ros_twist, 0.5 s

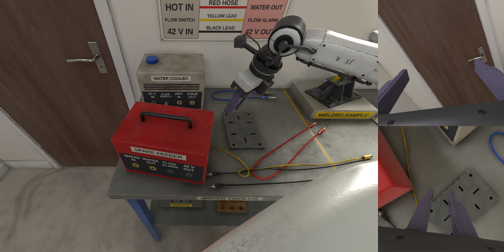R 455 -379 997, 32 6 -94, 20 -98 0, 30. L 424 291 1395, 98 -13 -15, -17 -93 -31, 128. Base. Head -29 46. Camera 140 -39 1365, 61 -34 -72, -48 -87 0

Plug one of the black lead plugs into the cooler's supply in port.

right_twist: {linear: {x: -0.160, y: 0.052, z: -0.030}, angular: {x: 0.01, y: 0.00, z: 1.02}}
right_gripper: {position: 0.030}
left_twist: {linear: {x: 0.000, y: 0.000, z: 0.000}, angular: {x: 0.00, y: 0.00, z: 0.00}}
left_gripper: {position: 0.128}
cmd_vel: {linear: {x: 0.000, y: 0.000}, angular: {z: 0.000}}
head: {pan: 0.00, tilt: 0.00}
